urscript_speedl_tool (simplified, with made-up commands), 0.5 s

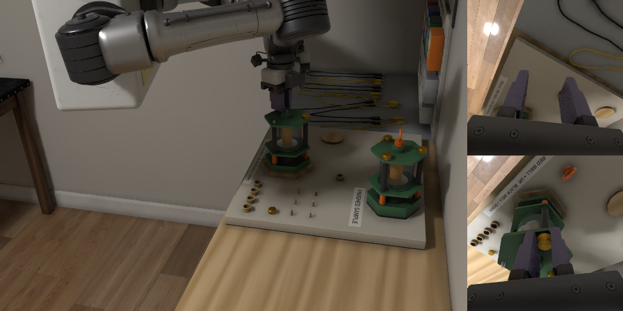R 92 541 1246, 0 100 0, 70 0 71, 17. L 142 574 1464, 0 100 0, 100 0 8, 42. Base. Camera 728, -3 48 88, 100 6 0

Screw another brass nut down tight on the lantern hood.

right: speedl(in_tool([-0.001, 0.000, 0.000, 0.00, 0.01, 2.13]), a=5)
right: rq_move(223)
left: speedl(in_tool([0.000, 0.000, 0.000, 0.00, 0.00, 0.00]), a=5)
left: rq_move(141)
set_base([0.000, 0.000, 0.000])
